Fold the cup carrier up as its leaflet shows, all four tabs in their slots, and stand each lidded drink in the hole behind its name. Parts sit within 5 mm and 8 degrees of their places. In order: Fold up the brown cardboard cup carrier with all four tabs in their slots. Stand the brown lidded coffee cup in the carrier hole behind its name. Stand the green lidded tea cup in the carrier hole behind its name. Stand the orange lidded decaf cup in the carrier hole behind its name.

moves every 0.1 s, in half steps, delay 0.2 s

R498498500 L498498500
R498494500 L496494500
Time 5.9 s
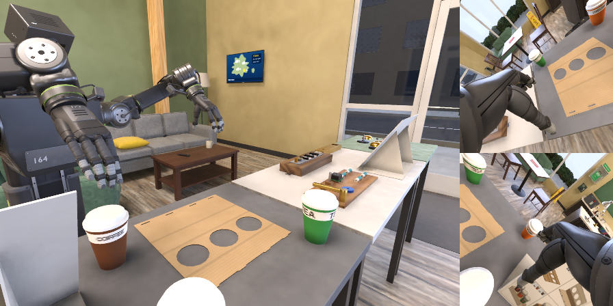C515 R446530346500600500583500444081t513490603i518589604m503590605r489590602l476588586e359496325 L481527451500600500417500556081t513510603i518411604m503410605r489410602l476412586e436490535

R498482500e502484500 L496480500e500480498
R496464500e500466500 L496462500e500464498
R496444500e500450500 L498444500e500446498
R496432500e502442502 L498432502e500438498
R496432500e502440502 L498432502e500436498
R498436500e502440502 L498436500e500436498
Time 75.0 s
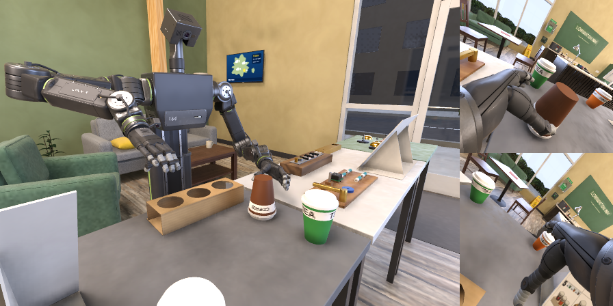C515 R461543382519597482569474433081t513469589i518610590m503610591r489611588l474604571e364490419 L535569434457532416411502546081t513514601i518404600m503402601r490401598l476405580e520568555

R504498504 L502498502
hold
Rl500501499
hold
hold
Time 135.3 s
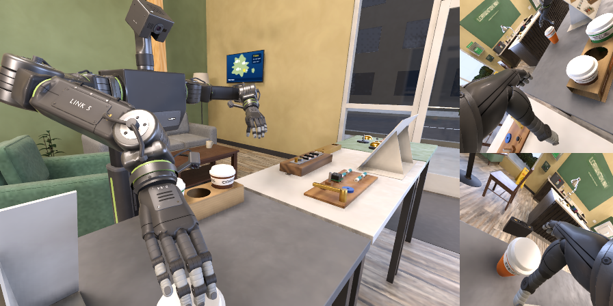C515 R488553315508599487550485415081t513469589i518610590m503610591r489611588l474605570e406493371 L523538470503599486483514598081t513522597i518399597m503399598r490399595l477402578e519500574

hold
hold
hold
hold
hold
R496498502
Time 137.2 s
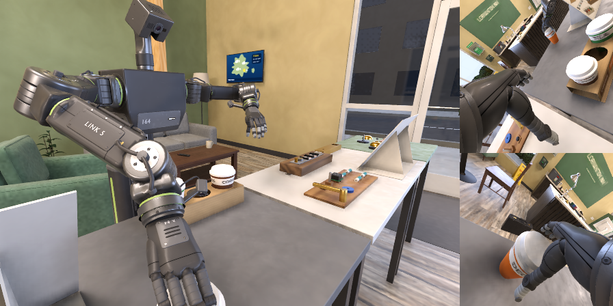C515 R489565313508599486548484414081t513475594i518604594m503606594r489605593l476601575e411499372 L523538470503599486483514598081t513522597i518399597m503399598r490399595l477402578e519500574

Rt500495498i500502500m500500501
Rt500502501i500501500m500499501r500499501
Rt500512505i500495502m500496502
Rt500501500i500497502m500496503r500497502l501498502
Rt500504503i500492506m500491507r500491506l501492506
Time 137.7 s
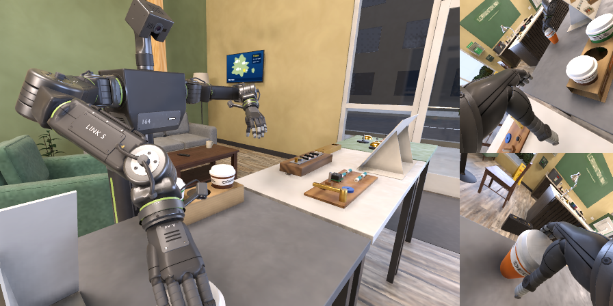C515 R489566313508599486548484414081t513478597i518603596m503604596r489603594l476600576e412499372 L523538470503599486483514597081t513522597i518399597m503399598r490399595l477402578e519500574

Rt500504503i500492506m500489507r500489507l501489509
Ri500489506m500488506r500489506l500490508
Rt500506503i500497501m500487503r500488503l500490506
Ri500498500m500499500l500493504
Rt500516504i500492503m500498500r500498500l500499501
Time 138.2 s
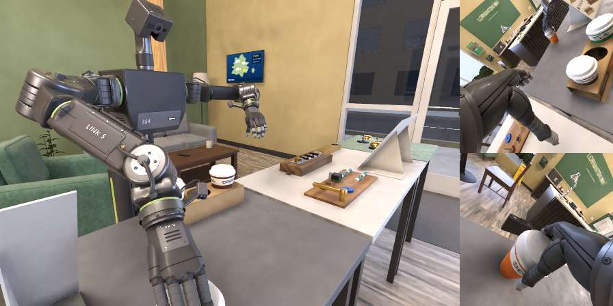C515 R490566313508599486548484414081t512487602i518593602m503592604r490592601l477590585e412499372 L523538470503599486483514598081t513522597i518399597m503399598r490399595l477402578e519500574

Rt500531505i500484505m500494501r500500501
Rt501540502i499479505m500489501r500498501
Rt501536501i499477505m501488501r501492502
Rt501533501i499476505m501486501
Ri499475505
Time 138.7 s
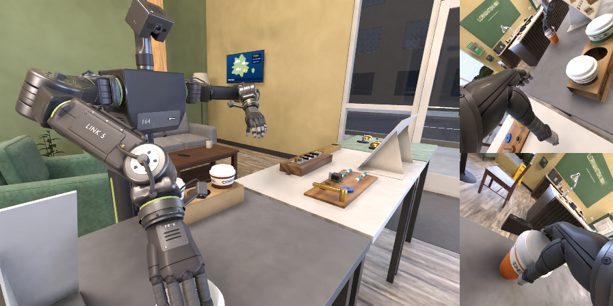C515 R489565313508599486548484414081t513494604i518593603m503592604r489588602l476585587e412499372 L523538470503599486483514597081t513522597i518399597m503399598r490399595l477402578e519500574

Rt500531501
hold
hold
R498496502
R498490502
R498486502
R498480502t498532501
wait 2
